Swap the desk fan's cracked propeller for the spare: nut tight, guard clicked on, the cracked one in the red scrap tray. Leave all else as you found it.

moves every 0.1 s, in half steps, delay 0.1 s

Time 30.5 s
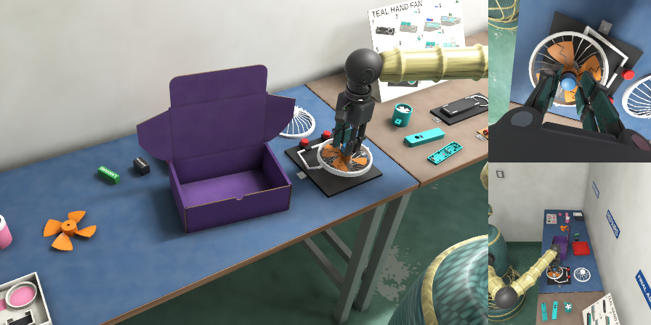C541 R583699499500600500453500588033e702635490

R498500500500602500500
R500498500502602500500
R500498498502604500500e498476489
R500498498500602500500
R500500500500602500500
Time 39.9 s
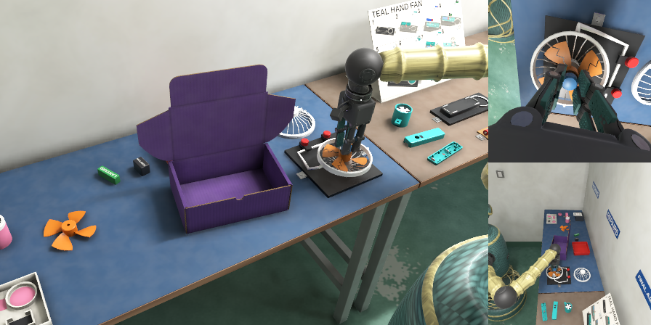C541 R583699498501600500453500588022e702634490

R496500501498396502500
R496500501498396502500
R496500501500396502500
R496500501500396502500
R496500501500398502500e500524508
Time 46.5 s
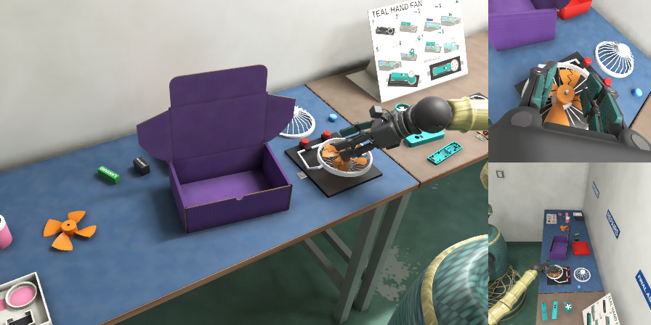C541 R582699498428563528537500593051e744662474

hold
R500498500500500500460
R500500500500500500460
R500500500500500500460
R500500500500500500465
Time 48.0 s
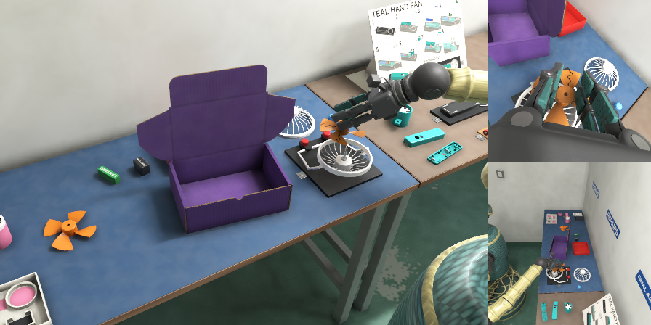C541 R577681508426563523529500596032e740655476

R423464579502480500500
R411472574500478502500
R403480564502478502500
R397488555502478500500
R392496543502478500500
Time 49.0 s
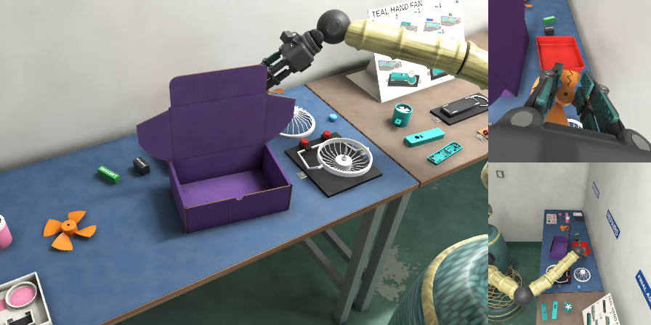C541 R522674535423563489486501599032e683653501

R388538477502480500500
R393546467500480500500
R405552458500482502500
R418556455502484502500
R445552463502488500500
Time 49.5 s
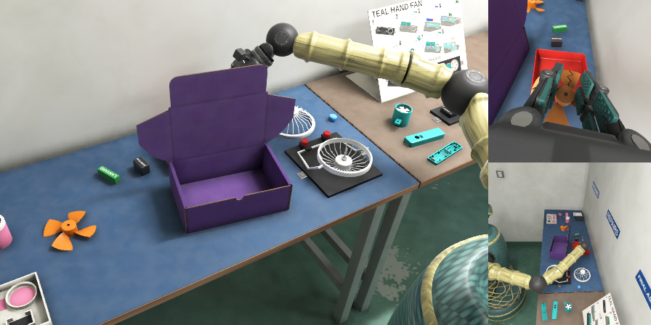C541 R493686527427563474467500594032e652661505

R469542474500492500500
R489522487
R497506495500498500500
hold
hold
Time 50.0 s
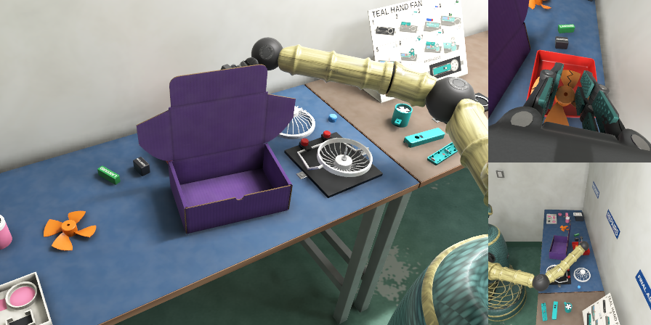C541 R487694522428563470462500592032e644667505

hold
hold
hold
R502498498
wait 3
R479510493
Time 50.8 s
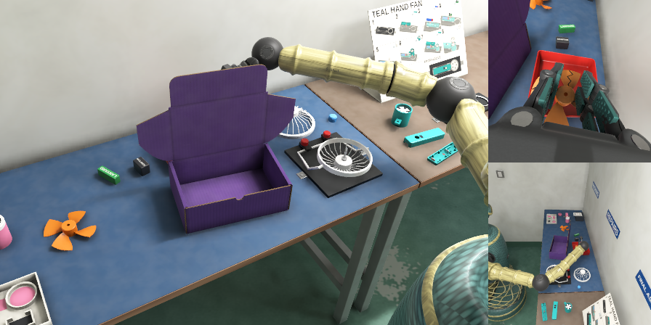C541 R487694522428563470462500592032e644667505

R458524486
R443540481
R443548481
R464554488
R487554495
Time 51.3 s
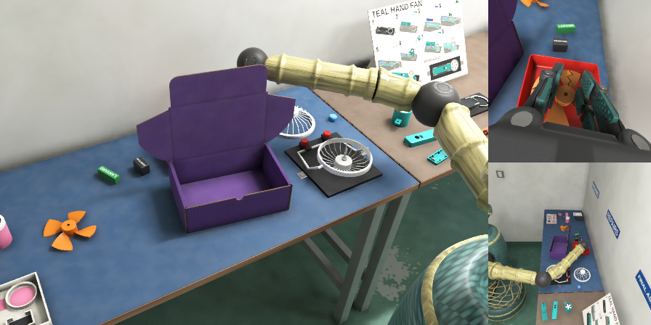C541 R476701518428563470461500592032e634671504

R500542500
R502526500500500500521
R500512500
R500504500
hold
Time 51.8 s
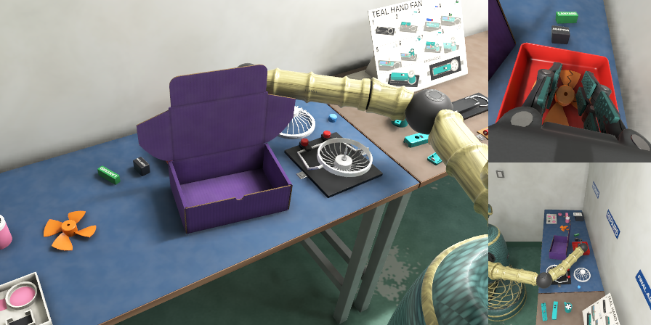C541 R475711518428563470462500592046e632676504

hold
hold
R505472503
R509442506500502500500
R497414503500504500500
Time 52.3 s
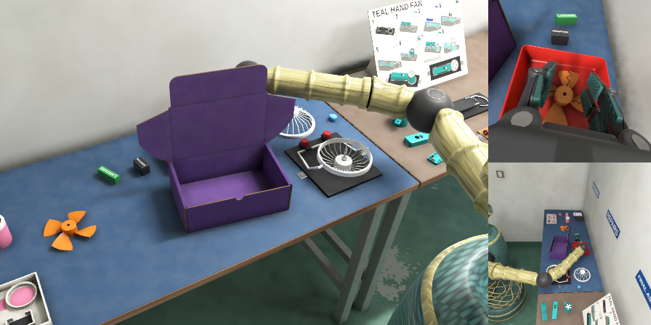C541 R475707519428563470462500592053e633675504

R480398499500506500500
R468388497500508500500e471428483
R464382494500510500503
R461378491502510500500
R458382486502510500505
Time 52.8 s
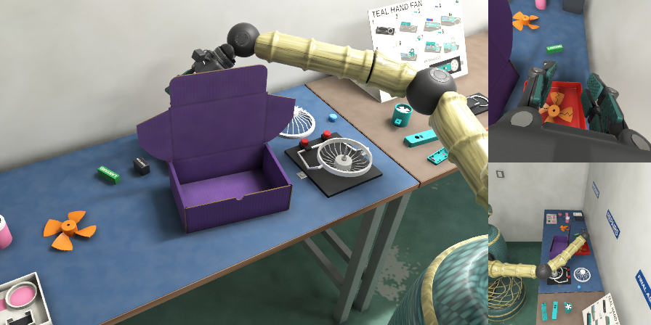C541 R469678518426563475469500595055e628658501

R455384483500512500500
R453384479500512500500
R451386472500512500500
R448392468502512500504
R445394461502512500500
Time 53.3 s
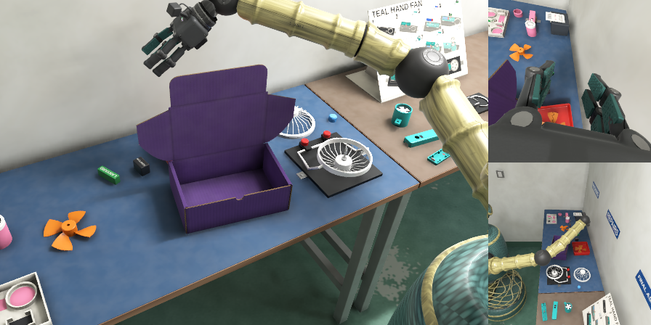C541 R456646512424563483479501598061e614640491

R443398454500512500500
R439410443500512500503e439440435
R436422430502512502505
R435446415502512502500
R438474404502514500500
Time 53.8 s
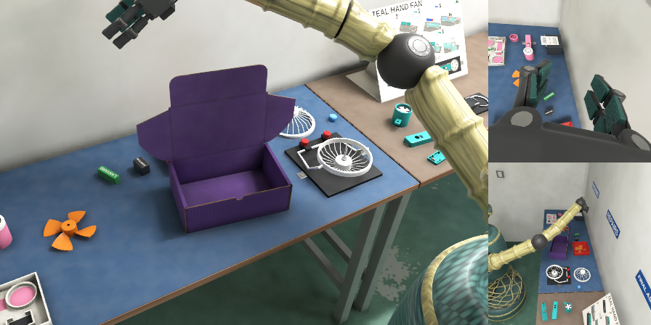C541 R440621496423563492489500599067e596624474

R445512399502514500500
R453542399500512502505
R466568408500512502500
R474584416500512500500e503470478
R483594420500510500500e499470475
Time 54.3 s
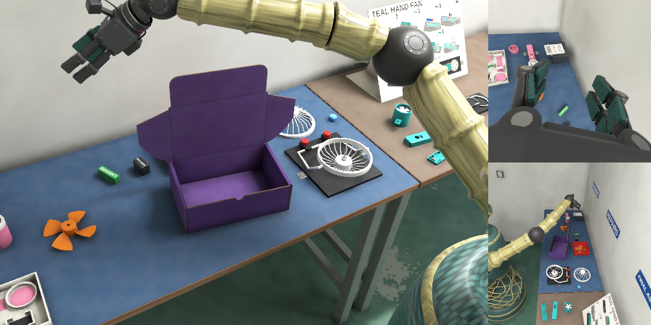C541 R427631469422563502502500600072e590615464

R489592432500510500500e497478477
R494558462e495502497
R499518487e496526519
Re497540530
Re495546532
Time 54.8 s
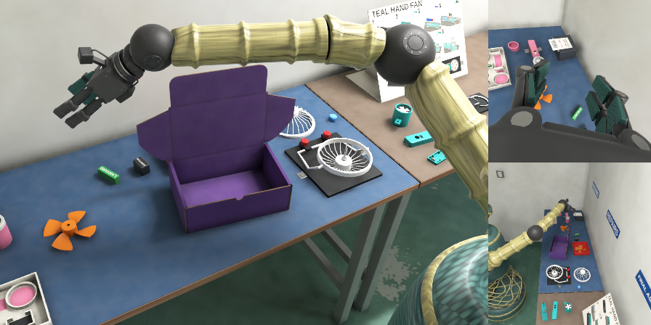C541 R425646458422563506508500600072e589613461

Re493548531
Re492546527
R500500500500500500503e492548525
R497530485500504500500e492538517
R495576460500508500500e493516505
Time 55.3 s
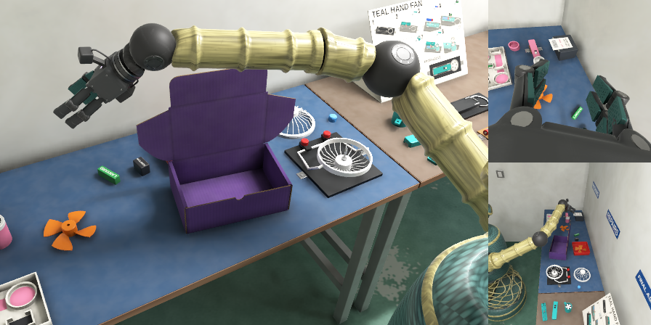C541 R425647457423563506508500600075e588626469

R494604443502510500500
R498612444500510500500
R501614451500510500500
R500616455500510500500
R500614457500510500500
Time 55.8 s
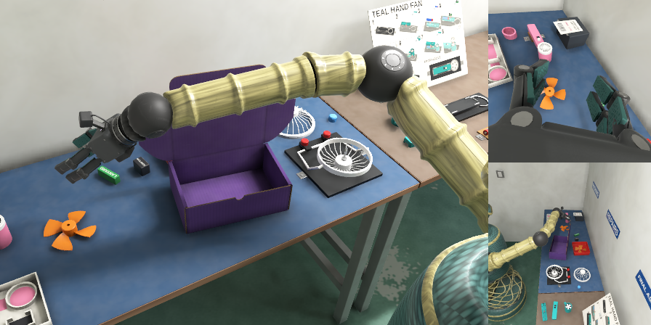C541 R424676444423563513517500599075e584628468

R500612463500508500500
R498598471500508500500
R496574483
R494542490500502498500
R498516498
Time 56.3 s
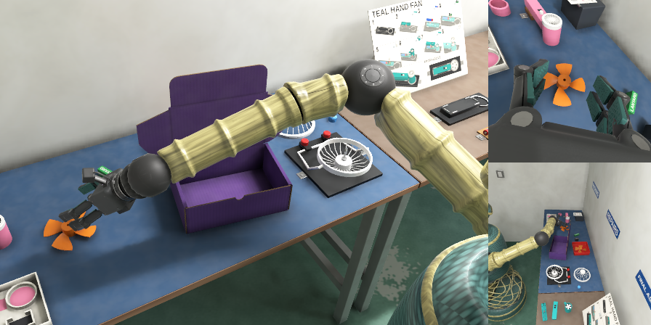C541 R423702436424563518524500597075e577635465

hold
hold
R496502501500500500484
R479516503
R462532504500500500477
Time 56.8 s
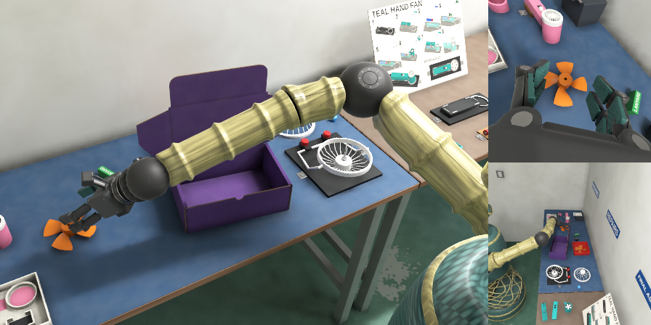C541 R422704436424563519524500597065e575636464

R456538504
R459534507
R472524506
R483514504
R491506502
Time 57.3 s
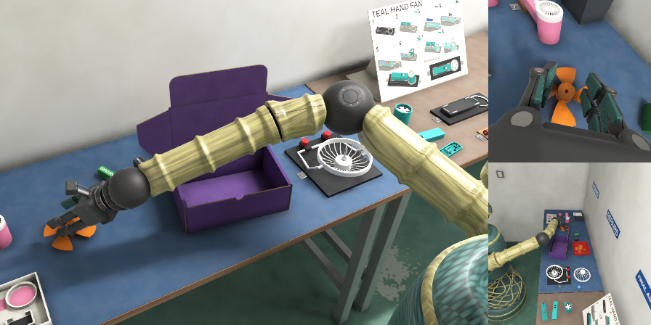C541 R412713437425563519524500597050e567645460

hold
hold
R500498500500500500460
R500498500500500500460
R500498500500500500460
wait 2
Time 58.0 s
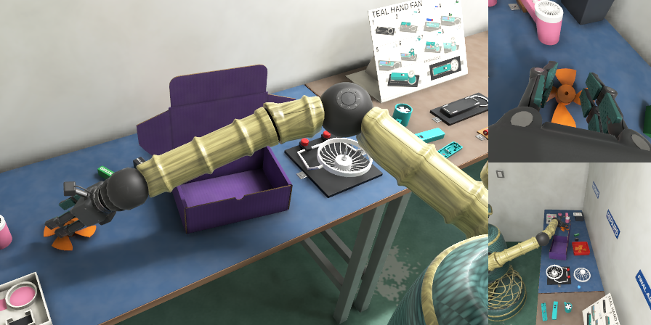C541 R411713438425563518524500597050e566646460

hold
R500500500500500500460
R500500500500500500490
R500500500500500500490
R500500500500500500490
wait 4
R507476497
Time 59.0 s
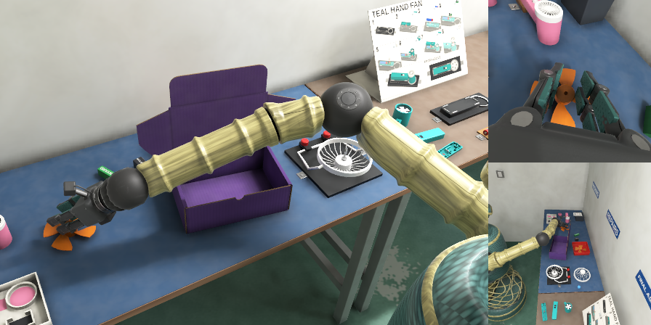C541 R411713438425563518524500597032e566646460

R515450495
R544434487
R574432482
R594432484500502500500
R605436489
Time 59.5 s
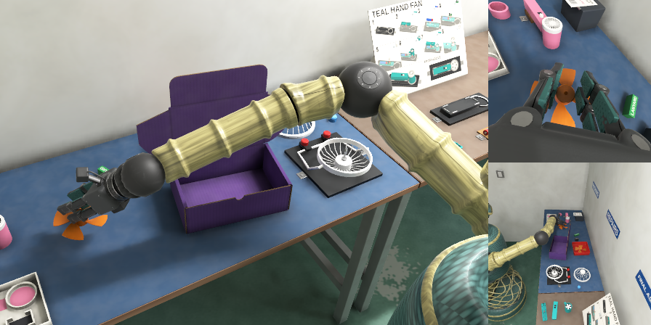C541 R423698435424562519524500597032e574635463

R610444494
R613450499
R614454503498502498500
R615458508
R616460514
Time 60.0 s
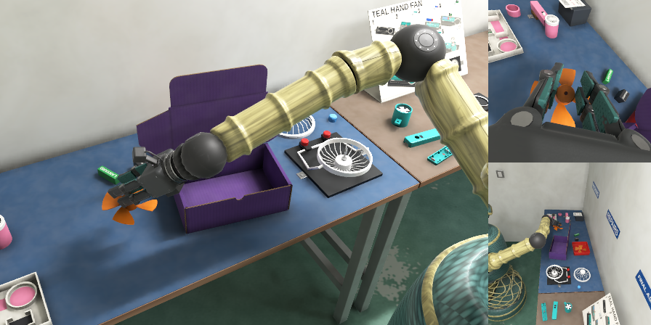C541 R454683434424562520526500597032e600618473

R617464518
R618468523498502498500
R617470525
R618474529500502500500e620488521
R618478533500504500500e623496520
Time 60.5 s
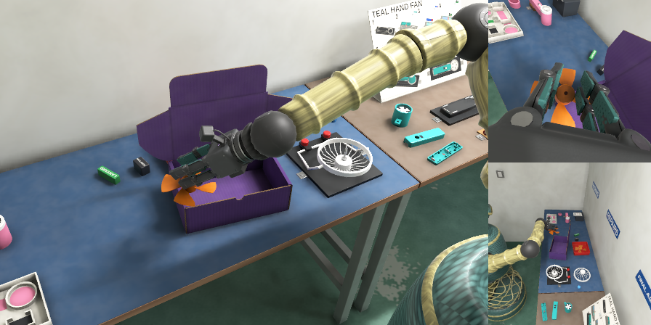C541 R487674440425562521527500596032e631609480

R617482537e627500517
R614482538498502498500e629504511
R615486543498504498500e632512507
R616490549500504498500
R613494552
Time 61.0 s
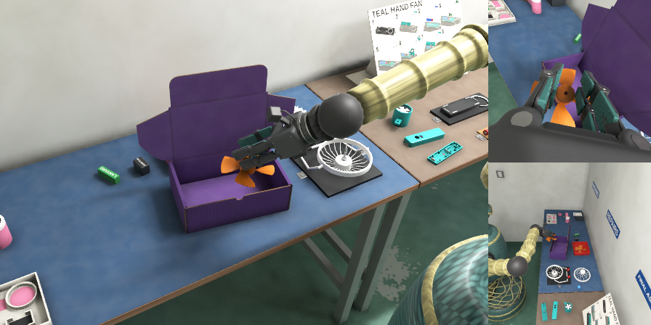C541 R519669451425562523530500595032e667610485

R611500554498502498500
R610502558498504498500
R609506562500504498500e633556485
R606510565500504498500e629566482
R603514569e622572477
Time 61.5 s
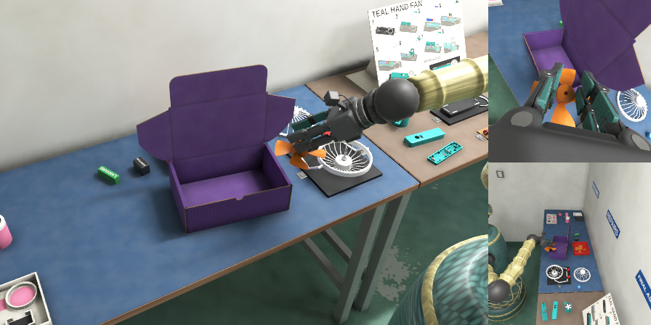C541 R549669467426563525532500595032e704621483

R598520574500504500500
R593528577500504500500
R588534580498504498500
R578540579500504498500
R558548569500504498500
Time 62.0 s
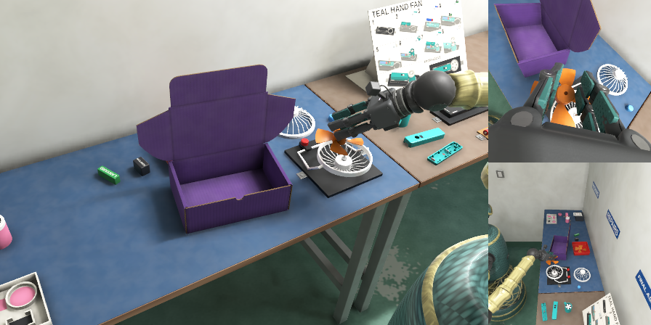C541 R575676489427563527535500594032e735642475

R539550552
R519542527
R505530507
R498516500
R498504498
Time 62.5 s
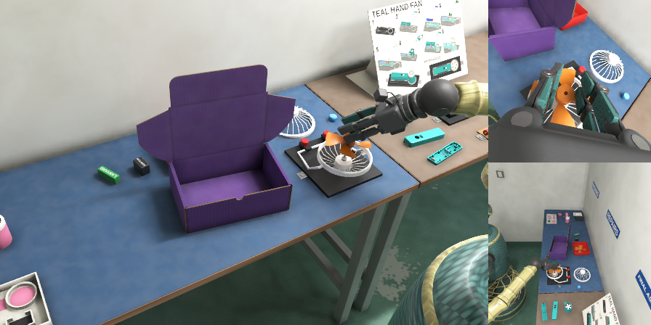C541 R583687498428563528536500593032e744653472

hold
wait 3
R498500500
hold
hold
R498498500
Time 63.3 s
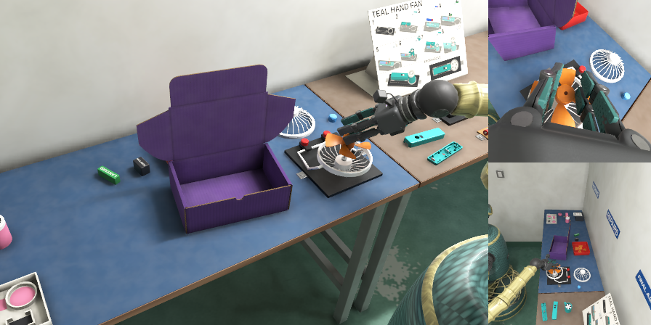C541 R582687498428563528536500593032e744653472

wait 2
R500510500
R500518500
R500518500
R500514500
hold
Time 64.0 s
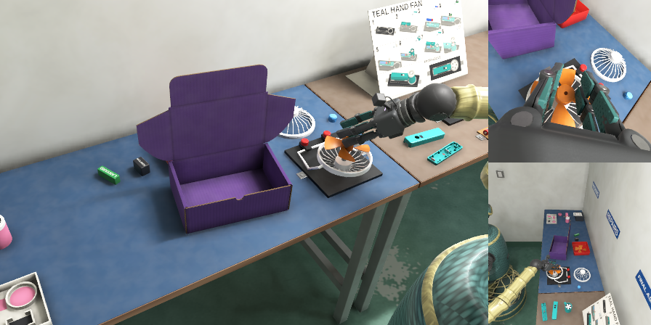C541 R582690498428563528536500593032e744654472

R498502500
hold
hold
R500518500
R500536500
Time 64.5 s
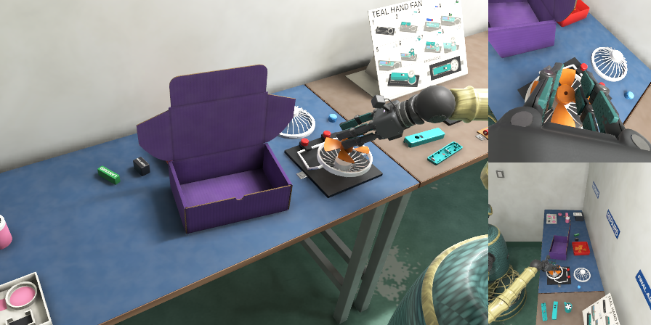C541 R582692498428563528536500593032e744654472

R498538500
R500528498
R500514498
hold
hold
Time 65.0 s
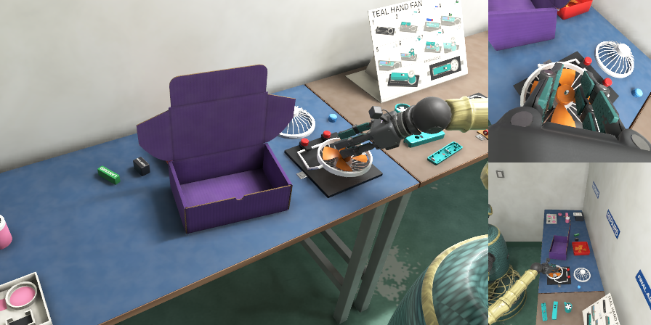C541 R582699498428563528536500593032e744656473

R498502500500500500520
hold
hold
hold
R504484499500500498500e502504498
R513460497503498495500
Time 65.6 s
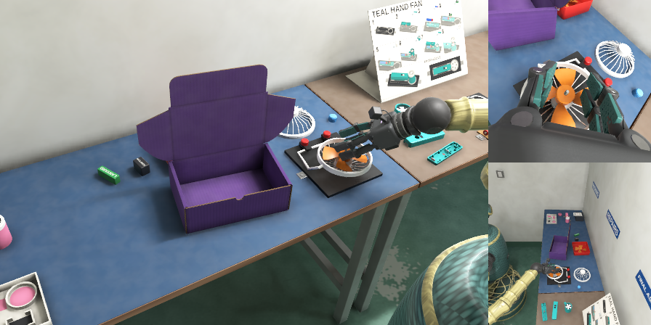C541 R582699498428563528536500593052e744656473

R516450518512490482500
R514458555524480465500
R507478586530470449503
R504496599529462443500
R501506603524456440500
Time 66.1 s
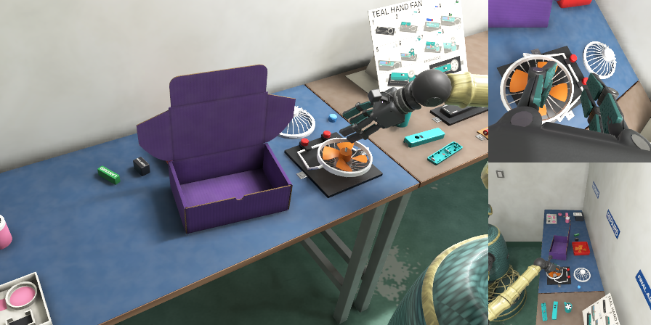C541 R586690509440574530520477595056e739648474

R499514604518450438500e406450544
R498520600511448441504
R498526598504444446500
R498528598497440450500
R496540600490438455500
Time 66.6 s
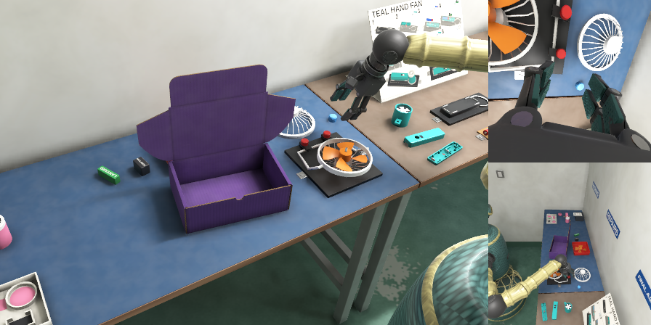C541 R586694537474594521458469585059e714636485

R496552598482440461500
R497556575482450471500
R498552545486464482500
R502530519494480490500
hold
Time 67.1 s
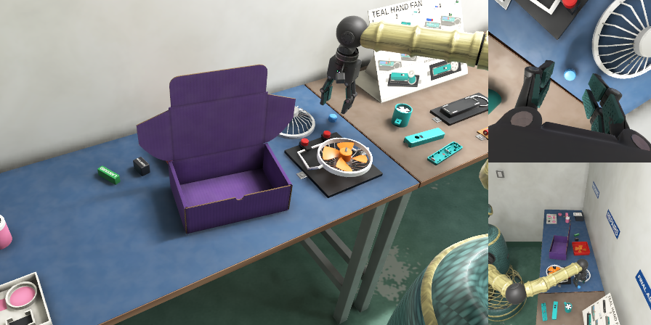C541 R585707559498600500417499555059e689640496

R498500500
hold
R500502500500500500487
R500514500
R498530502500500500483
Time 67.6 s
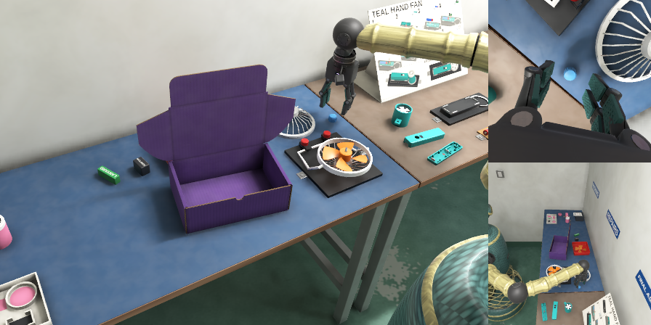C541 R585709559500600500415500553057e687640497

R498540502
R500538500
R500526500
R500516500
hold
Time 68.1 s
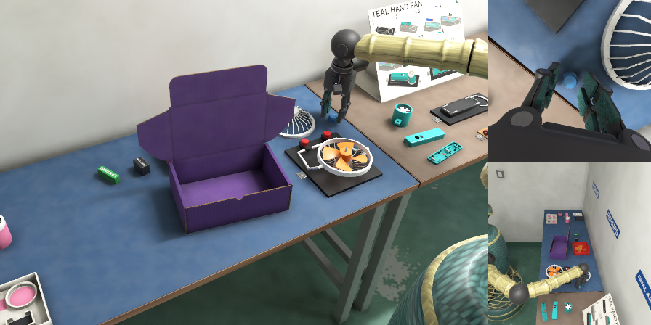C541 R585718560500600500415500553041e687644498

R500502498
R498500498500500500477
hold
hold
hold
